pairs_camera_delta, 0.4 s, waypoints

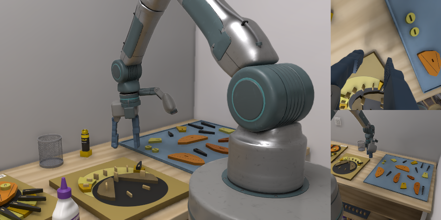R -102 114 1244, 8 97 22, 100 -7 -5, 55. Base. Camera 472, 0 -97 -24

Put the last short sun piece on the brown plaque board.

position x=+61 y=-27 z=+135 rotation rx=+0.6 ry=+7.6 rz=+1.8 grip=-1 | base forward=+0 left=+0 turn_left=+0.0
